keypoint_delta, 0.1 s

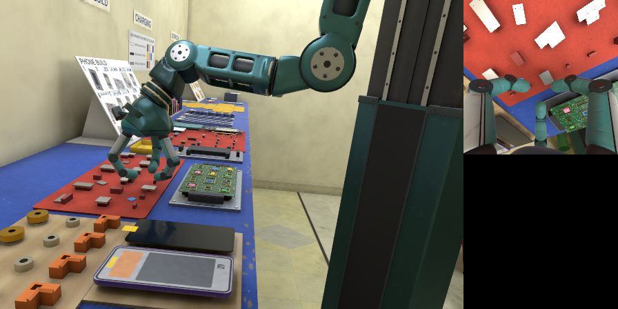R -151 223 612, 1 100 1, 89 -1 46, 39, tips 0 -28 136, 24 14 137, -24 14 136. Base. Camera 262, 2 25 97, 100 -9 0

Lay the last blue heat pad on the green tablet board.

R477512476495499503500501493t500500500i500500500m500500500 B500500500
